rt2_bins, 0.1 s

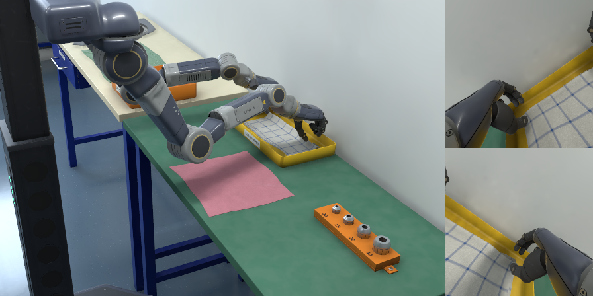R 701 -116 54, 28 0 -96, 96 0 28, 26, tips 15 26 124, 24 68 125, 6 67 125, -10 40 66, -21 39 59. L 698 113 53, 28 0 -96, -96 -1 -28, 27, tips 15 -26 125, 24 -67 125, 6 -68 125, -10 -41 64, -21 -40 59. Base. Camera -265 -1406 858, 40 78 -48, 89 -45 2

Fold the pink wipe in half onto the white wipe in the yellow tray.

0 114 121 134 127 131 129 153 128 128 128 128 128 128 128 128 128 128 128 128 128 128 128 114 120 135 128 131 126 153 128 128 128 128 128 128 128 128 128 128 128 128 128 128 128 128 128 128
